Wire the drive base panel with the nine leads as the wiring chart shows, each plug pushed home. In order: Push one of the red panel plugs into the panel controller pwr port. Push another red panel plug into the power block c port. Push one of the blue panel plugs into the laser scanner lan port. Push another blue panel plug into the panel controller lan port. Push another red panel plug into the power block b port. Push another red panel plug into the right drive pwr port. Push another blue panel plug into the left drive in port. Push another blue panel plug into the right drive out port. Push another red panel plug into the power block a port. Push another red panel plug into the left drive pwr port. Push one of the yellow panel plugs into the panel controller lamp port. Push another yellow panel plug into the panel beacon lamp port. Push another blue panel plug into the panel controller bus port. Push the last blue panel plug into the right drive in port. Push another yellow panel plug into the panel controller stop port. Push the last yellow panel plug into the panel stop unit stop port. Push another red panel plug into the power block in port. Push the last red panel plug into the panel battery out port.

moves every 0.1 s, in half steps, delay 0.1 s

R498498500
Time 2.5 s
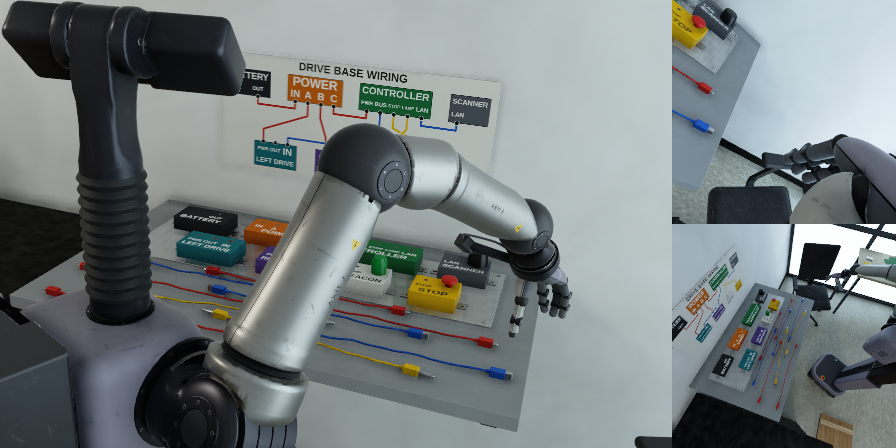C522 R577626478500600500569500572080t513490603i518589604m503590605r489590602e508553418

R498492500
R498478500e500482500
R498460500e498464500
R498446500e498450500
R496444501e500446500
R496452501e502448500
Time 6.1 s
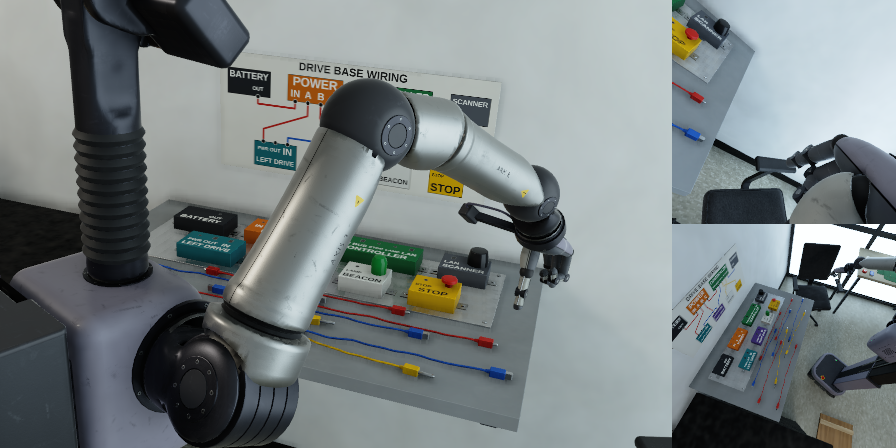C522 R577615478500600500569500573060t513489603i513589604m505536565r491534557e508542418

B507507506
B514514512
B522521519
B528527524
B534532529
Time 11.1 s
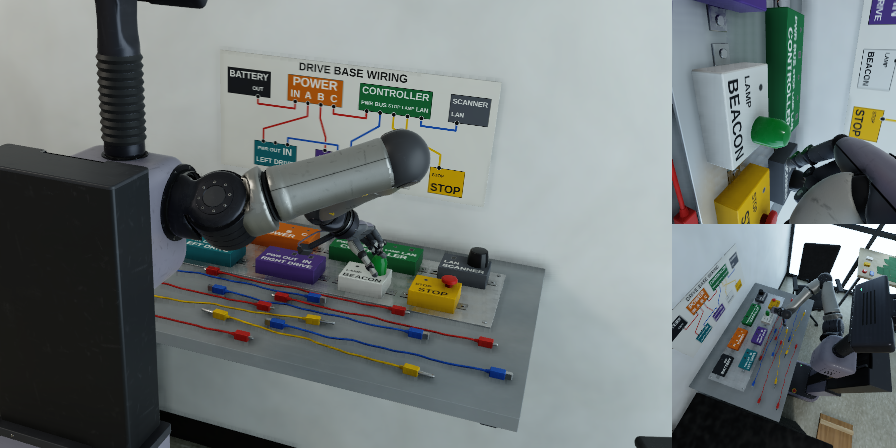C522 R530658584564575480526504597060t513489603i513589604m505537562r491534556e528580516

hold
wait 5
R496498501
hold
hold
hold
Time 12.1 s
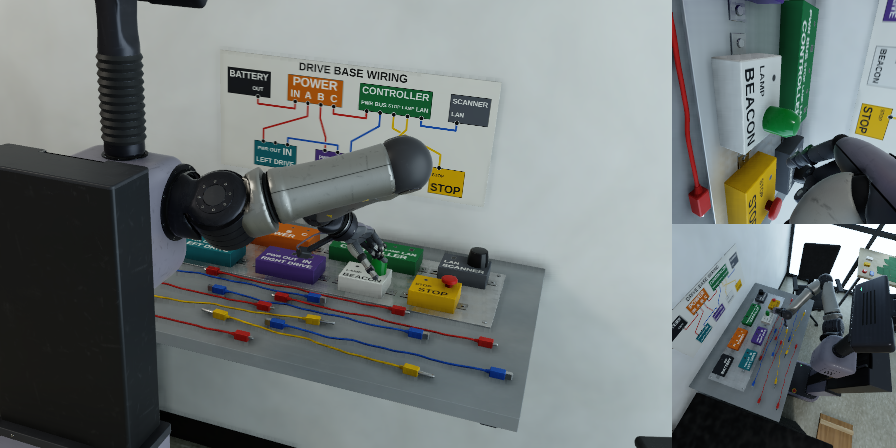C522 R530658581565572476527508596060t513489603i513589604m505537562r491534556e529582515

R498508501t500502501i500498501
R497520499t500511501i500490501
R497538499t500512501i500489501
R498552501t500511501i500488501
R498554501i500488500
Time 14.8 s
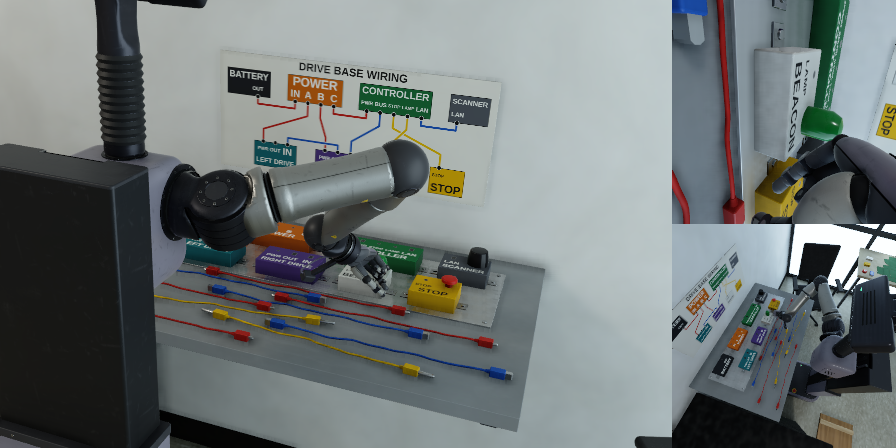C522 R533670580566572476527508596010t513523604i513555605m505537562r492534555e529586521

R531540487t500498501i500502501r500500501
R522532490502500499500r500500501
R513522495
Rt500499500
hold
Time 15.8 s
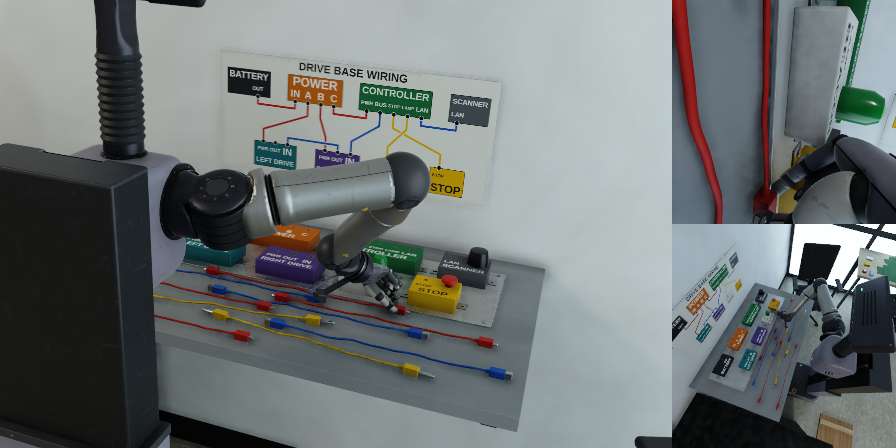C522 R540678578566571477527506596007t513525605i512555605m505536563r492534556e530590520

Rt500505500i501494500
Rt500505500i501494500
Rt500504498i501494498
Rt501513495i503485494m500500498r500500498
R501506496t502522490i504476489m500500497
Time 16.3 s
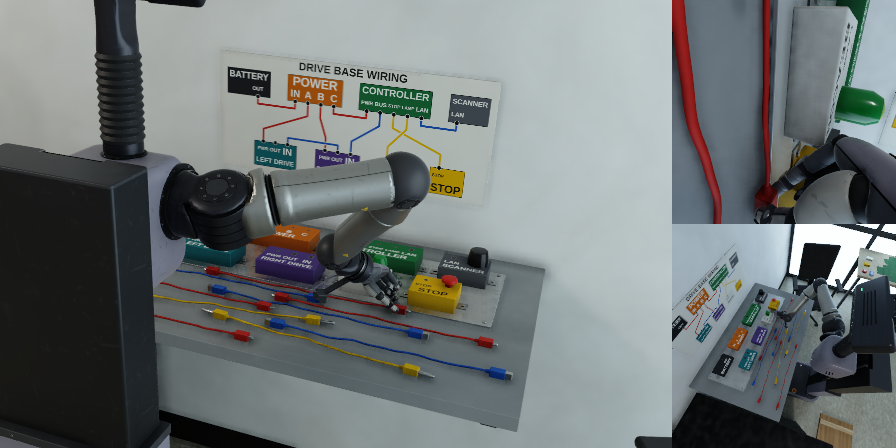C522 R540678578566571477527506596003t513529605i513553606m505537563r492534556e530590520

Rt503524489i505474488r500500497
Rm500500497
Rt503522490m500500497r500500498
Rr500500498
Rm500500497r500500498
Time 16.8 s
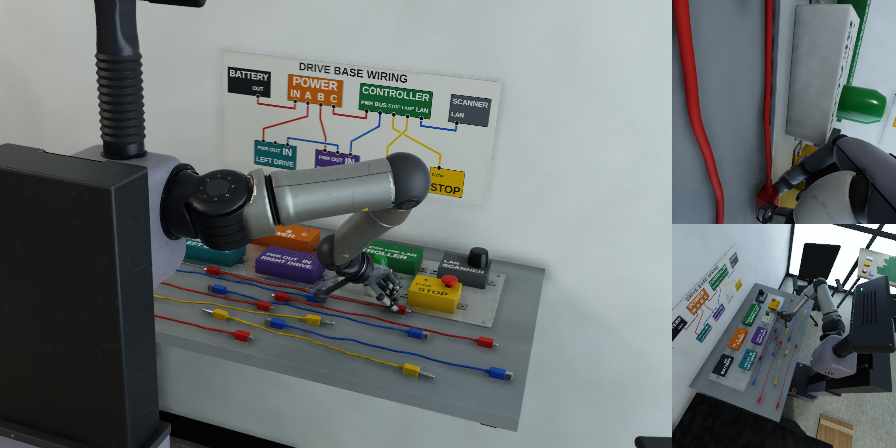C522 R540678578566571476527506596001t512530604i513552605m505537557r492534552e530590520

hold
Rm500500497r500500498
hold
R497502499
R497496499t504523490m500501498r500501498
R496486501
R492468507499502504500
R487448517503504508500t503520492i504478491r500501499
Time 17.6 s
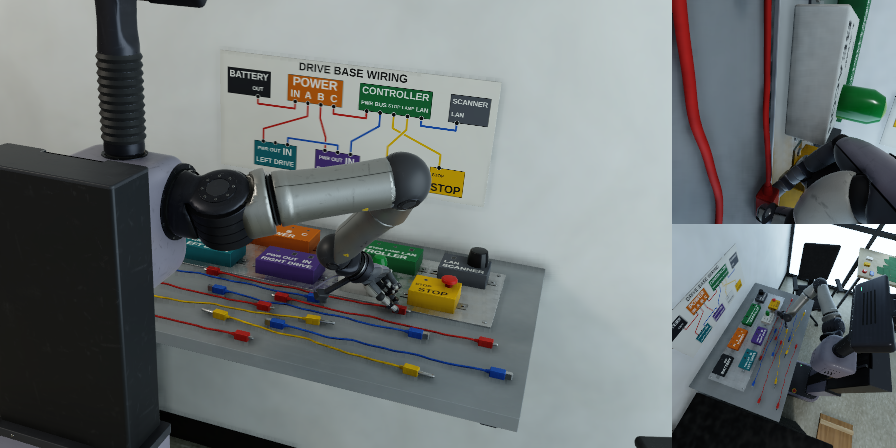C522 R540678578566571476528507596002t513530604i513552605m505538553r492535548e530590520

R478434529506510517500t501513496i502485495r500501499
R470428542512516528500t501510497i502488496
R465426552518524540500r500501499e497478484
R460426562523528547500i502489496e498482488
R457426566527532552500
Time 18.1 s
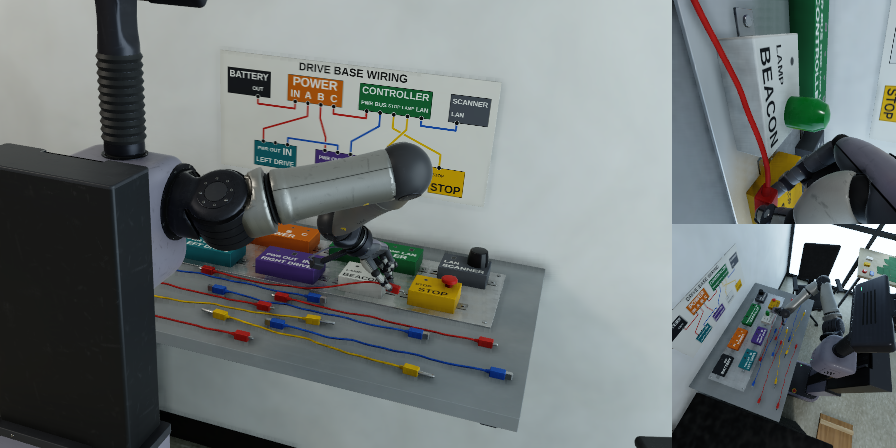C522 R535667584554581475534506594003t513529605i513551605m506538553r492536547e529585517

R455426566531532553500
R455428566533534552500
R457428566535534551500
R457428564536534549500t502512496
R457432564540534548500
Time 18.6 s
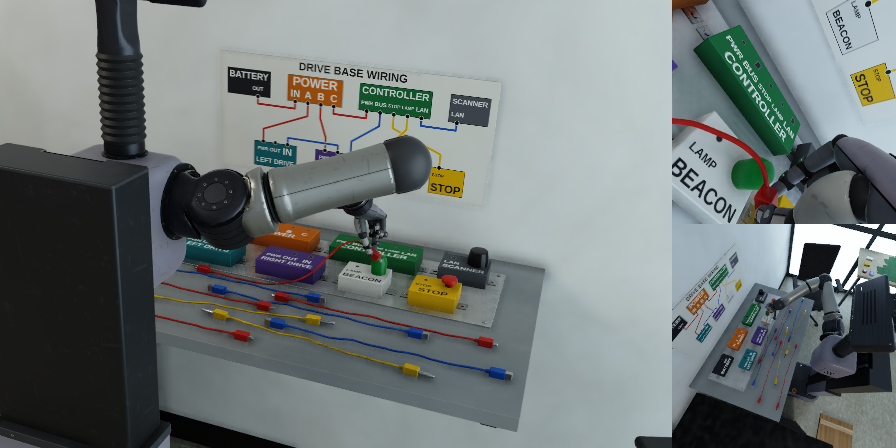C522 R525652599513598488555503584003t513529605i513551605m506538553r492536546e528581516

R460440567541534545500t502513496i502488496
R465454571543534544500
R476472578546534541500t502515494i502485494
R485490586548534541500t502518493i502483493
R492504592549534538500t502520492i503480492
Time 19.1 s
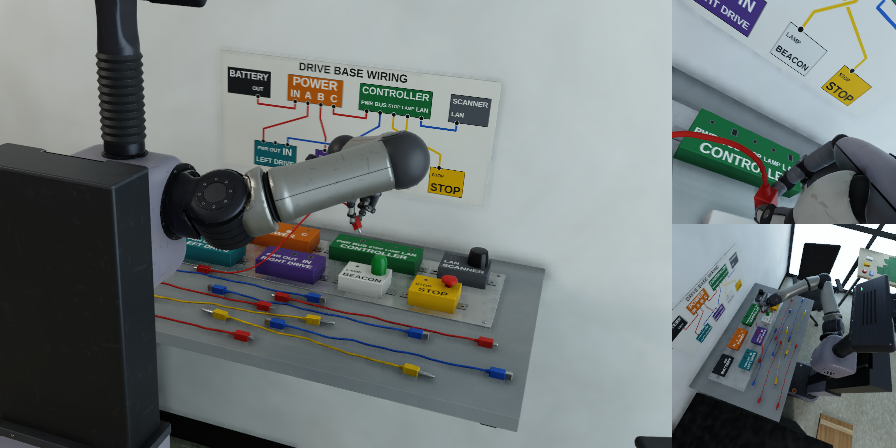C522 R518643612485598514571501571003t513529604i513551605m506538553r492536546e528581518

R496512597550534535500t503522491i504479491
R497522596550534534500t503524489i504476489
R497530596550532529500
R495548591545526525500i504476489e490562563
R495568584536520517500e484570569
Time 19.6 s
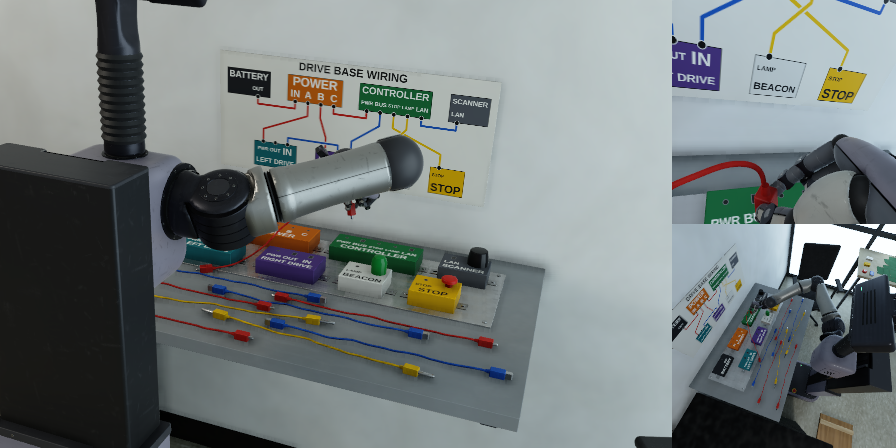C522 R517645632470582549586500552002t513530604i515551605m505538553r492536546e527586528

R495582570523514511500e479572569
R496584556513508506500e478566558
R496568537
R497548522
Rt505520491i503479491
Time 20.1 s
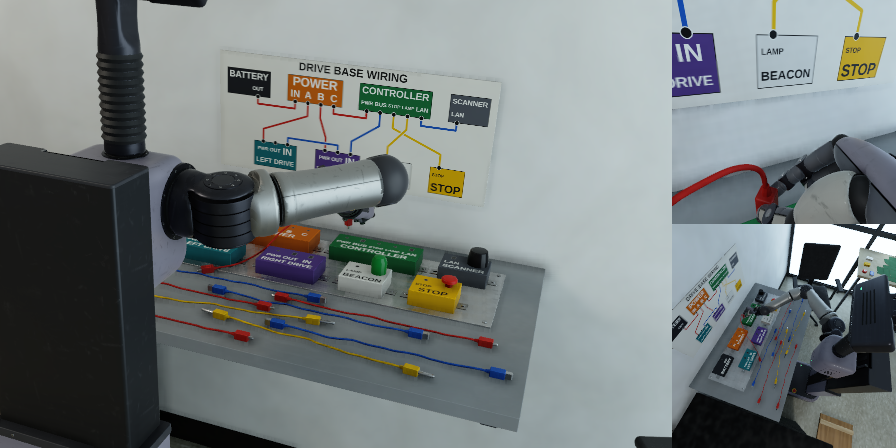C522 R516660647469570565590500543002t512530604i513551605m506538553r492536546e523599542

R497510503t505513495i502486495
Rt504510497i500489496
Ri498488496
Ri500489496
hold
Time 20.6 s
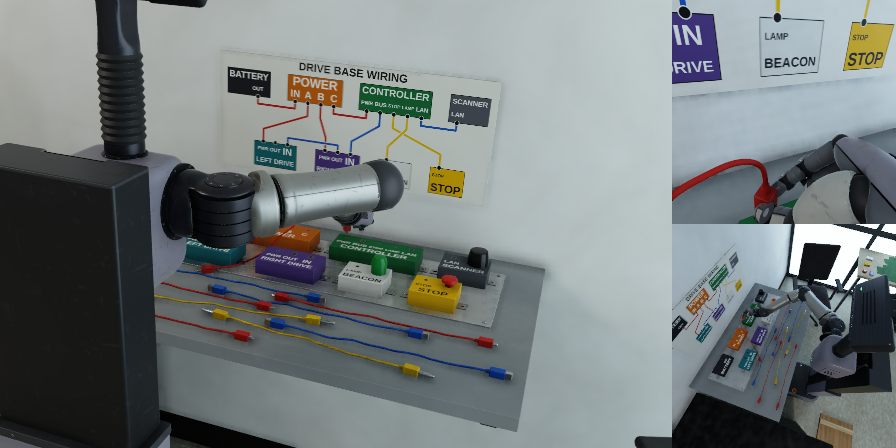C522 R516662648469570565590500543003t515529604i513551605m506538553r492536546e522600543

hold
R497502497502500499500
R495506493506500498500
R495510491509500497500
R492512490511500496500
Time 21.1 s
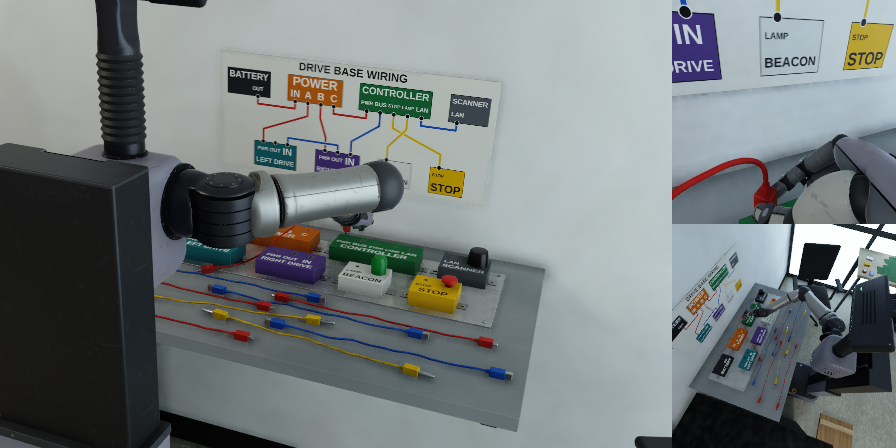C522 R516662648470569565590499543003t515529605i513551605m506538553r492536546e522601542

R493508492t500512496
hold
hold
hold
hold
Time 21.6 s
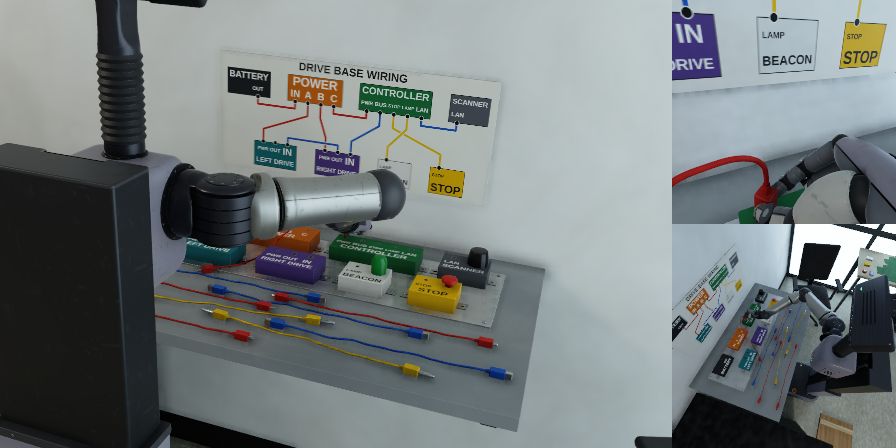C522 R515664646471566569590495543003t514529604i513551605m506538553r492536546e523604541

R497500499502500493500
R496502499502500489500
R496506499
R496510501502500493500t500513495i502488496
R498514501t500515494i502485495
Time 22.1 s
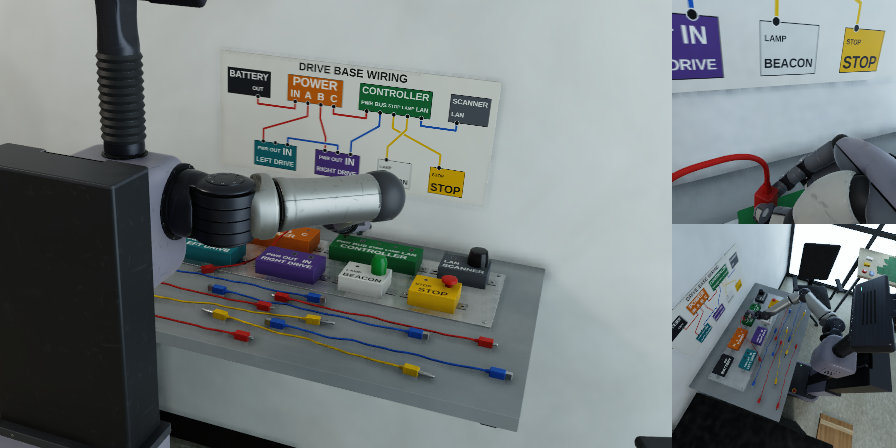C522 R515664646473567570590491543003t515529604i513551605m506538553r492536546e523605541

R498516501t500517493i503483493
Rt500519492i504480492
R496514501t499520491i504477490
Rt499522490i504475488
hold
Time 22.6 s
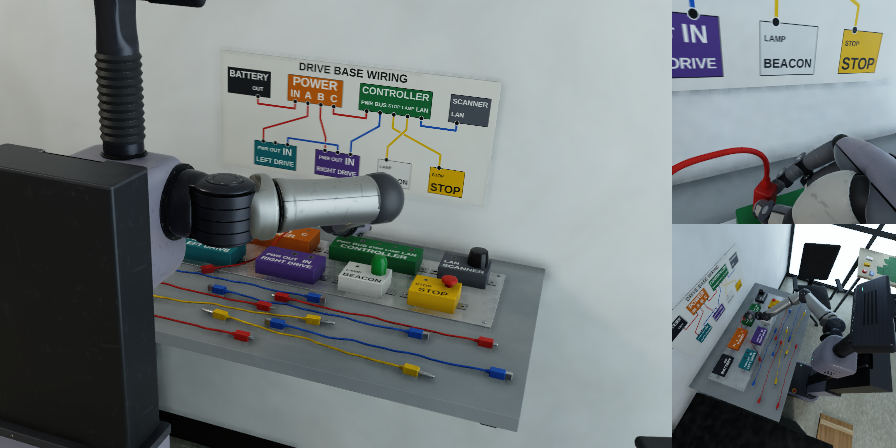C522 R515665646475566570590489543001t517531604i516552606m506538553r492536546e523606541

hold
Ri504475489
hold
R494512502493500498500
R494512502490500495500
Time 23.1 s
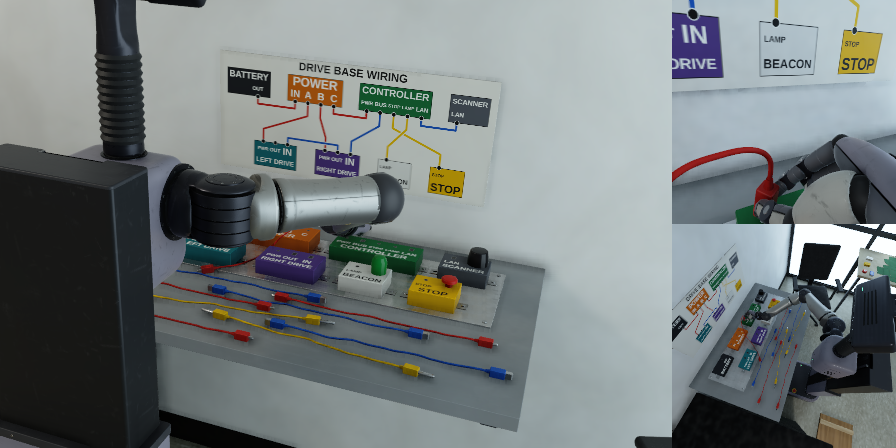C522 R515665646475566571590489543001t516531603i513552605m506538553r492536546e523606541

R492512503485498493500
R491512503484498491500t498521491
R491514505485500493500
R492520503
R492524503493500498500
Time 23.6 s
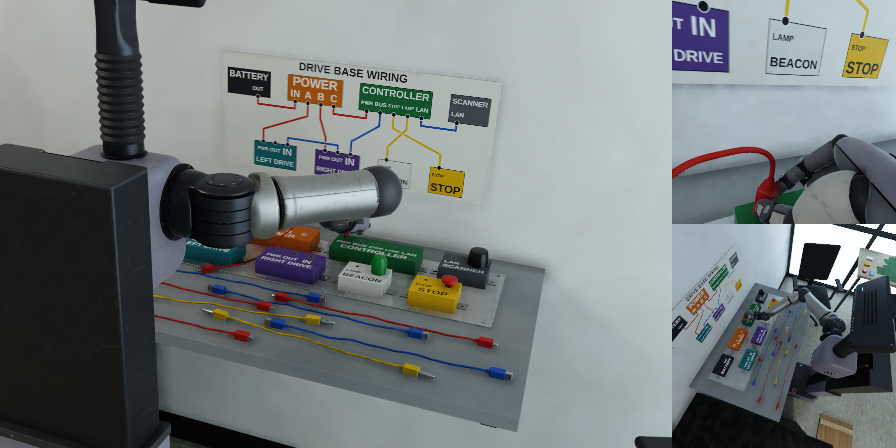C522 R515665646478572566589488544001t516531603i513552606m506538553r492536546e522603543

R494528502
R496530501
Rt500521490
hold
hold
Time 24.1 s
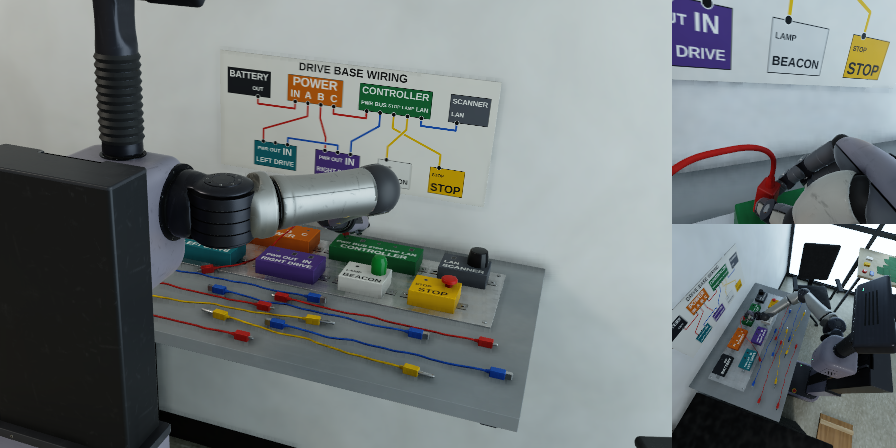C522 R515665646479573565589487543001t517532603i513553606m506538553r492536546e521603544

hold
hold
hold
hold
hold
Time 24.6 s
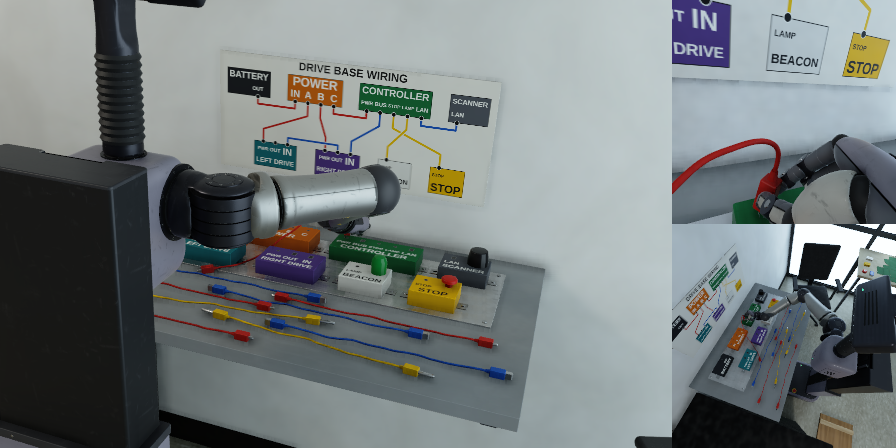C522 R515666646479573565589487543000t519536601i513555606m506538553r492536546e521603544

hold
Rt496515494i505470487
hold
hold
hold
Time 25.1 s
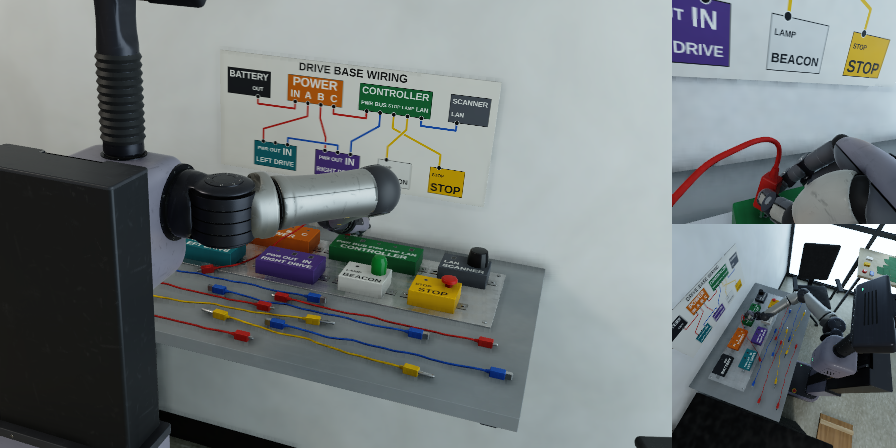C522 R515666646479573565589487543000t520537601i513556606m506538553r492536546e521603544

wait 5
R492518503
R492514503
R492506503
R492500503
R492492501
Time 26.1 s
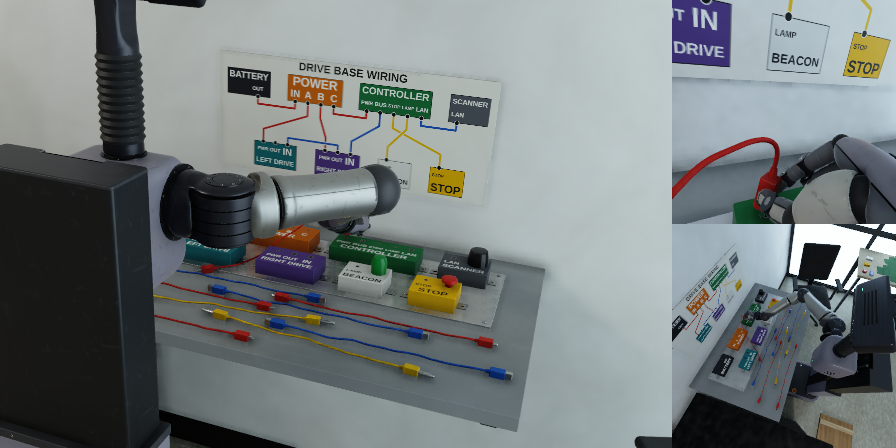C522 R515666646479573565589487543000t520537602i513556606m506538553r492536546e521603544

R494488500t497516492i505471487
R494486500t498518491
R496486501t499520490i505473488
R498488501t498514494i503481493
Rt498508497i502487496
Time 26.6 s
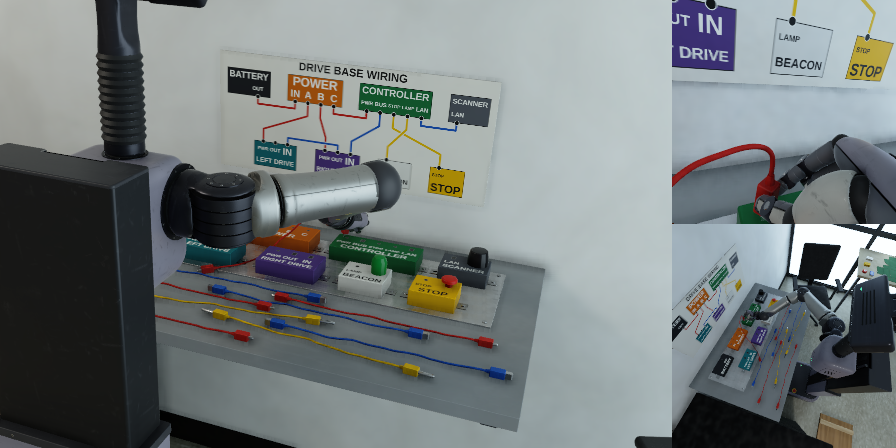C522 R514664647478574564589488544000t518534603i512554606m506538553r492536546e521601544

hold
Rt498510496
Rt499511496i502488497
hold
hold
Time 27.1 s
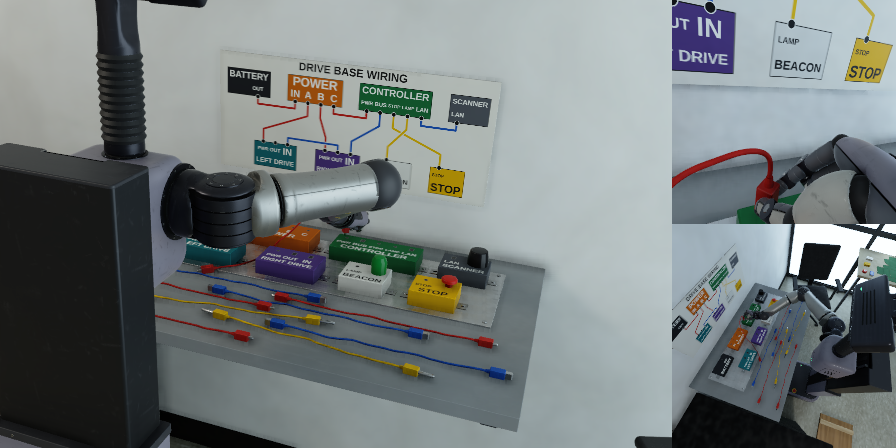C522 R515663647478574564589489544001t516532603i512555606m506538553r492536546e521601544

R501498497506500498500
R504500494509500497500
R504504494509500497500t501511496
R502508495
R499510498
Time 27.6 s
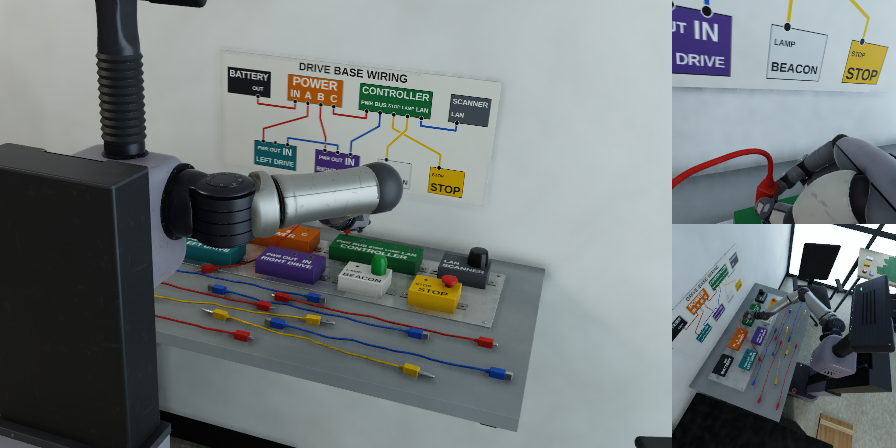C522 R515663646479572566589486543001t516533603i513555606m506538553r492536546e522602543

R499512498
hold
hold
hold
Rt501513494i502485495
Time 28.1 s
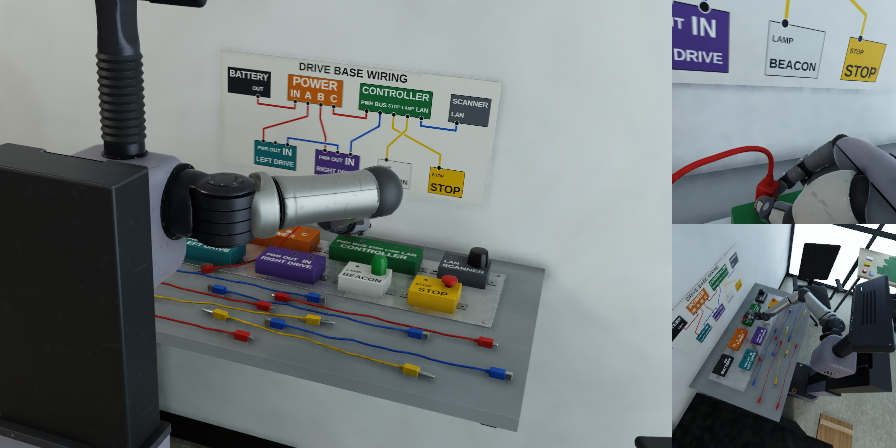C522 R516665646479571567589485543001t517533603i513555606m506538553r492536546e522603543

Rt502516493i503483494
Rt501518491i503480493
Rt501519491i504478492
R496502499t501524487i505473489
R493506498t502526485i506470486
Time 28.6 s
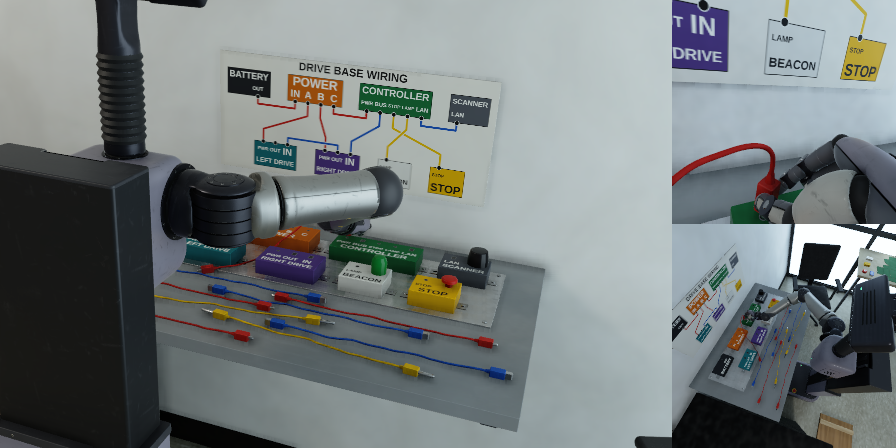C522 R516665646479571567589485543000t519534603i512555606m506538553r492536546e522603543

R490510497
R490516497
R489520498t500524486i506469486
R486522496
R484526497
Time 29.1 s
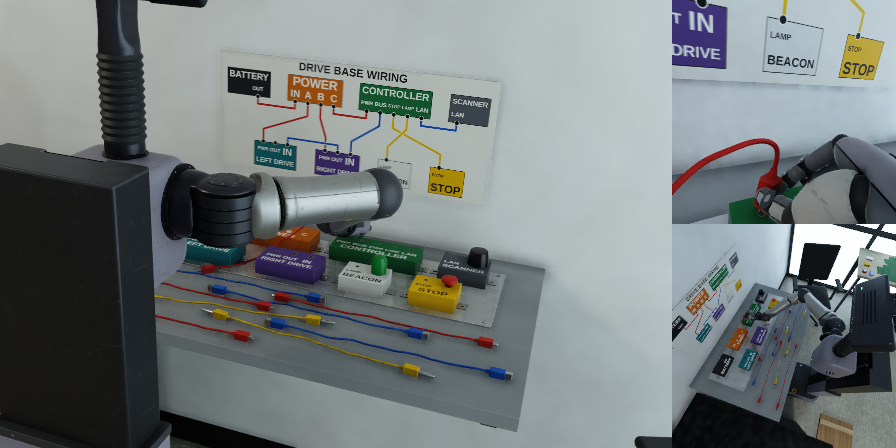C522 R516667645480571568589484542000t522538601i512556606m506538553r492536546e522605543

R482528498t497521488i507467485
R483528500
R485526501t494517490i507466484
R486522503t492515492i507464483
R489512506
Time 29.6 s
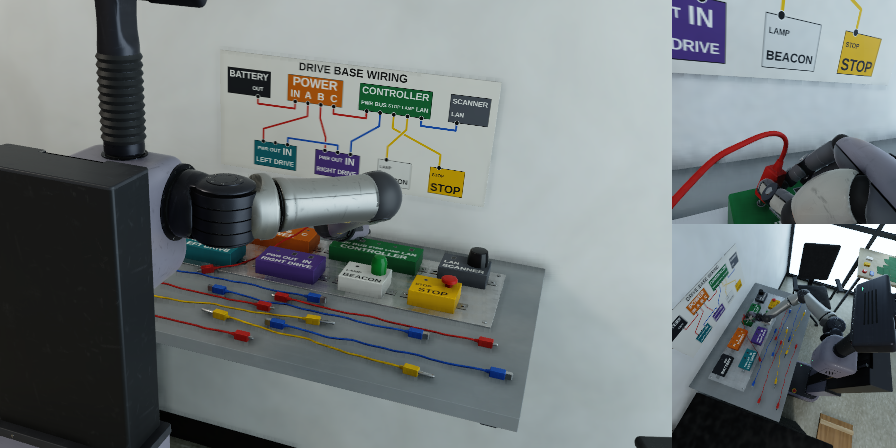C522 R516668645481570568589483542000t525542599i512558606m506538553r492536546e522606543

R492508507
hold
R489508506
hold
hold
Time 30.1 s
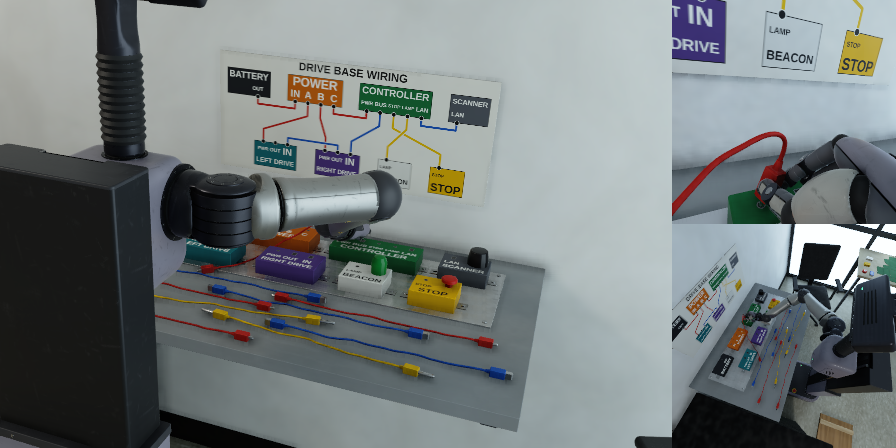C522 R516668645481571568589484542000t525542599i512558606m506538553r492536546e522605543

R489506504
R489502504t492513493i507466484
R489496504t492512494i506467485
R489490504
R488486502t492512494i506468486
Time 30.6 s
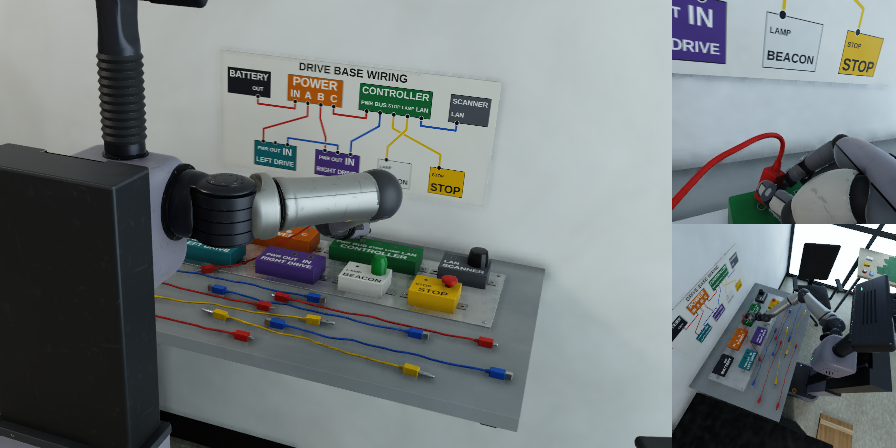C522 R516667645480571567589484543000t524540600i512557606m506538553r492536546e522604543

R490488501i506469487
R492490501t495516492i506471488
Rt496518490i505472488
Rt497519490i505472489
R496496499
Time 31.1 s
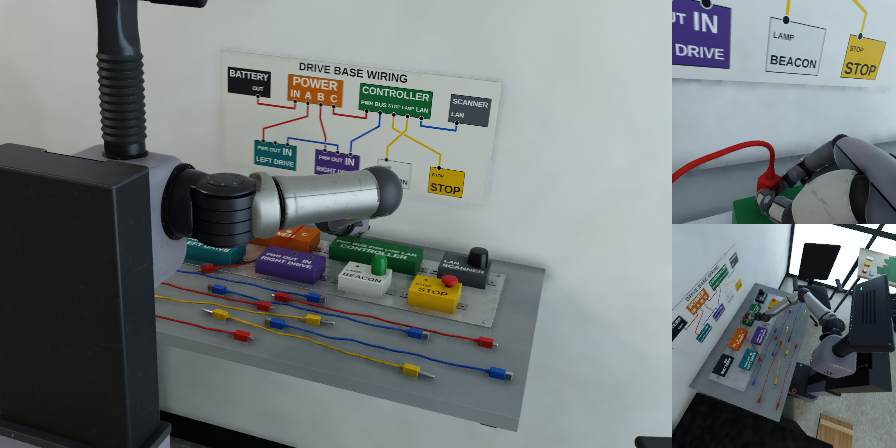C522 R515666646480571567589485543000t521536602i512556606m506538553r492536546e522603543

hold
Rt498519490i505472489
hold
R497494499
R497490499t497512495i503481494
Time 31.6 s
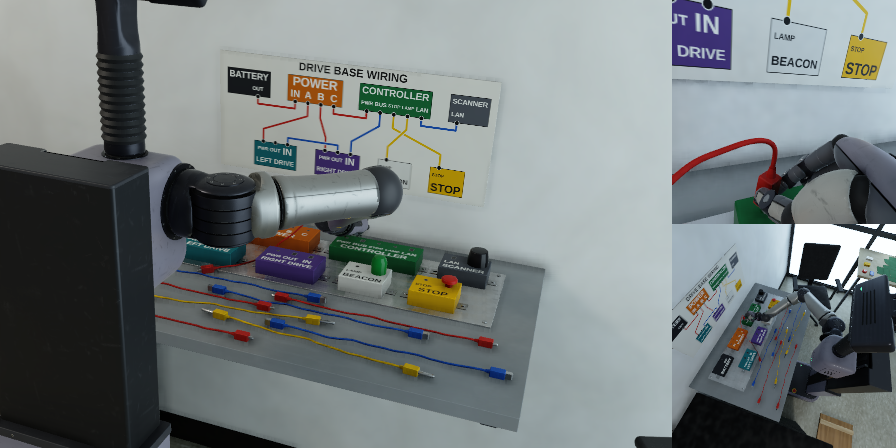C522 R515666646479571567589485543000t522537602i512555606m506538553r492536546e522603543

R499484498t496506498i502488497
R499480498t496507498e504500494
R500482500e505498490
R500484500t496508497e503496497
Re500496500
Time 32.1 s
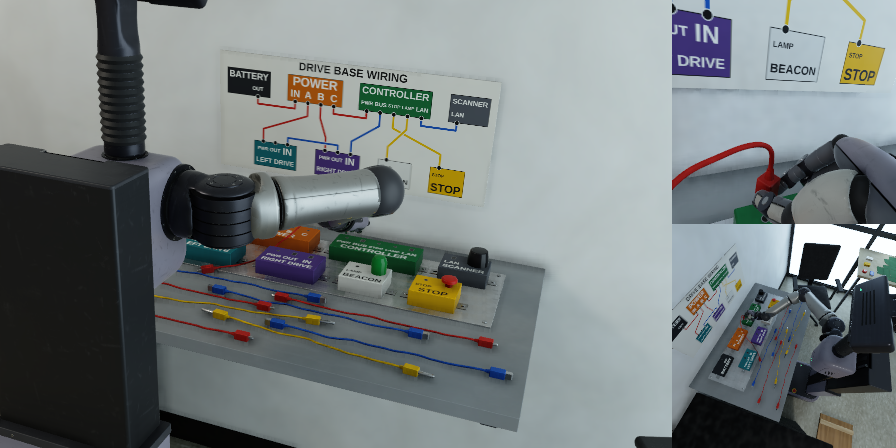C522 R515663646479571567589485543000t521535603i512556606m506538553r492536546e522603542

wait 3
R497498499
hold
hold
R497498497
hold
hold
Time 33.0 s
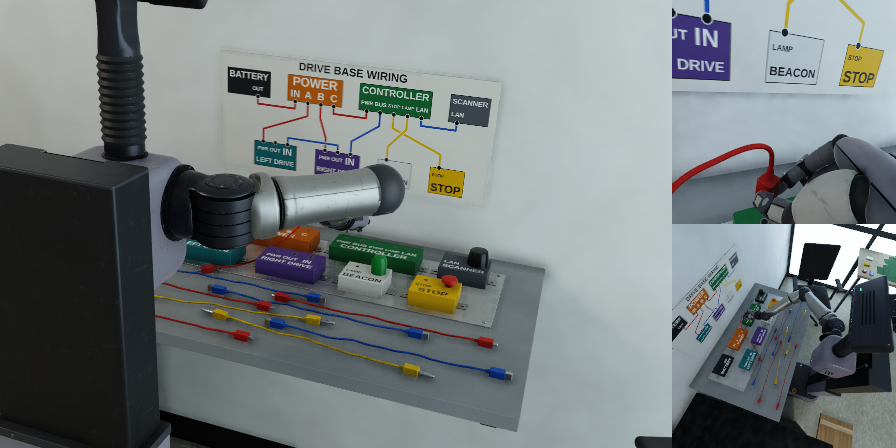C522 R515662645479571567589485543000t521535603i512556606m506538553r492536546e523602542

hold
R497490499
R497482499
R497468497
R497458492497500499500
R497450480492500496500
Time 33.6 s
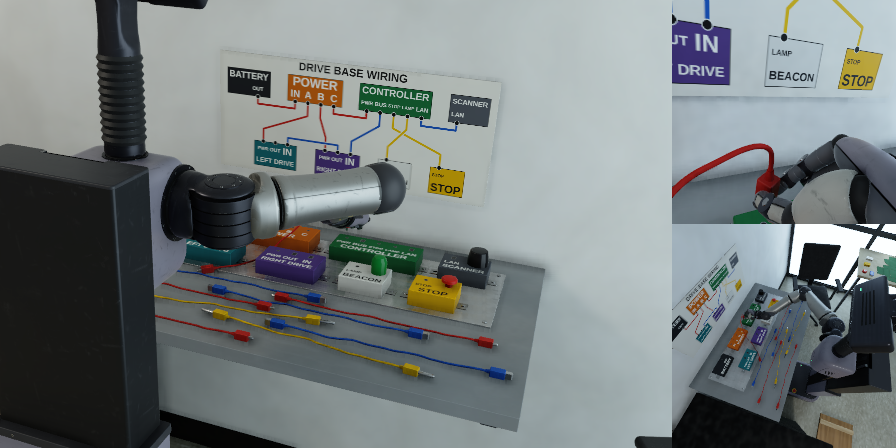C522 R515660645479571567589485543000t521535603i512556606m506538553r492536546e523600541

R496448463485498494500
R494452441474498492500
R493460418464498489500e518450447
R491472395455498486500t498510496i502486496e518454441
R489482377445498483500t499513494i502484495e516458437
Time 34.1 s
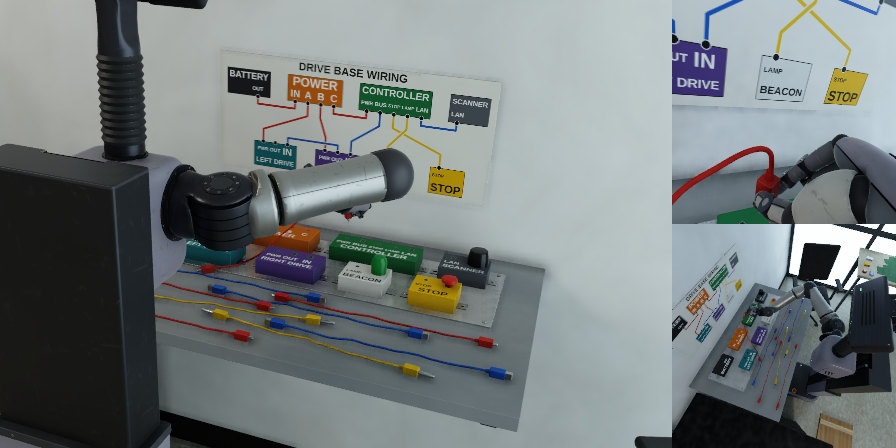C522 R515652637482579558588487545000t521535603i512556606m506538553r492536546e525592535

R488492367441496482500t500516492i503482494
R486496361438496481500t501519490i504480493
R487498360437498482500t500520489i504477492
R488500360437500482500t498520489i504475491
R490508362435500482500i504475490
